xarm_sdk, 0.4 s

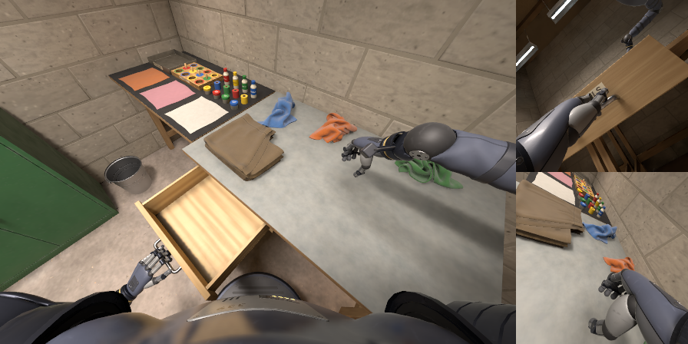R 478 -302 938, 0 0 -100, 98 17 0, 50, tips 15 14 124, 21 79 125, 4 79 126, -12 80 122, -27 82 109. L 249 325 648, 65 -58 -50, -37 33 -87, 0, tips 64 -95 80, 23 -81 106, 5 -84 111, -13 -79 107, -30 -99 105. Base. Head 0 53. Camera 125 -2 1365, 61 0 -80, 0 -100 0
right.set_servo_cartesian([478.2, -302.1, 937.6, 179.9, 0.0, 100.0])
right.set_gripper_position(443)
right.move_thumb(15.0, 14.2, 124.2)
right.move_index(21.2, 79.2, 125.2)
right.move_middle(4.0, 79.4, 125.5)
right.move_ring(-12.4, 79.8, 121.7)
right.move_little(-27.4, 81.8, 109.1)
left.set_servo_cartesian([248.9, 324.6, 648.3, -119.9, 0.1, -132.0])
left.set_gripper_position(0)
left.move_thumb(64.2, -95.4, 79.7)
left.move_index(23.5, -81.4, 105.9)
left.move_middle(4.7, -84.1, 110.9)
left.move_ring(-13.2, -79.2, 106.6)
left.move_little(-29.8, -98.7, 105.1)
base.move(0.0, 0.0, 0.0)
head.move(0.0, 52.7)

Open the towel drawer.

right.set_servo_cartesian([477.6, -301.0, 938.2, 179.9, 0.1, 100.1])
right.set_gripper_position(447)
right.move_thumb(15.1, 14.0, 124.2)
right.move_index(21.2, 79.7, 125.2)
right.move_ring(-12.4, 80.0, 121.7)
right.move_little(-27.4, 82.0, 109.1)
left.set_servo_cartesian([236.6, 334.3, 646.2, -119.4, -0.7, -131.8])
left.move_index(23.2, -80.3, 104.9)
left.move_middle(4.9, -84.4, 111.4)
left.move_ring(-13.0, -78.8, 105.5)
left.move_little(-36.9, -94.5, 107.3)
head.move(-0.1, 52.7)
